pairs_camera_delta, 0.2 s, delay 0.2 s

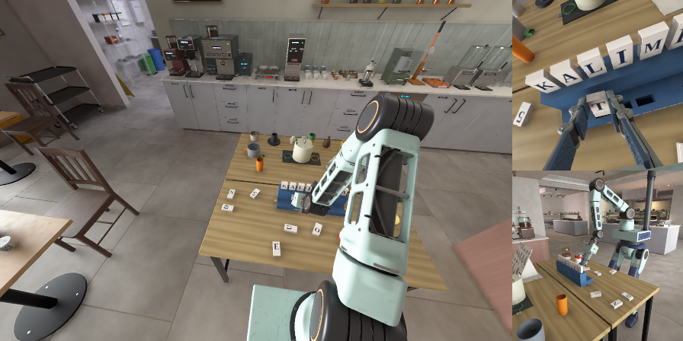R 216 143 882, 1 7 100, 98 19 -3, 31. Base. Camera 821, 0 -70 -71

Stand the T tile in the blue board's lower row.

position x=-4 y=+15 z=+0 rotation rx=+9.5 ry=+2.6 rz=-3.3 grip=-10 | base forward=+0 left=+0 turn_left=+0.0
